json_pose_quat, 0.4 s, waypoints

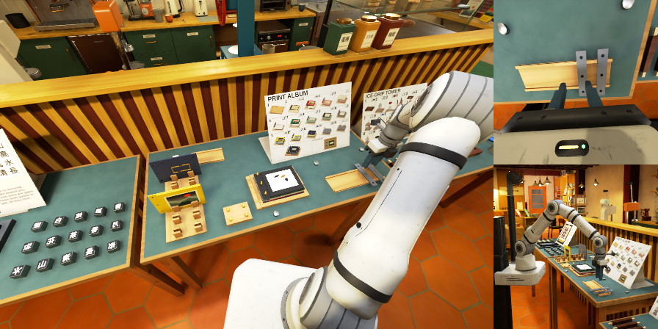R 591 -256 76, -2 4 -100, 43 -90 -4, 36. Base. Head 9 49. Camera 0 162 667, 65 10 -75, 16 -99 0
{"arm": {"position": [0.591, -0.256, 0.076], "rotation": [0.021, -0.975, -0.221, 0.008], "gripper": 0.036}, "base": [0.000, 0.000, 0.000], "head": [0.156, 0.855]}

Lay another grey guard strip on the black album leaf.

{"arm": {"position": [0.594, -0.270, 0.055], "rotation": [0.009, -0.976, -0.219, 0.004]}, "base": [0.000, 0.000, -0.001]}
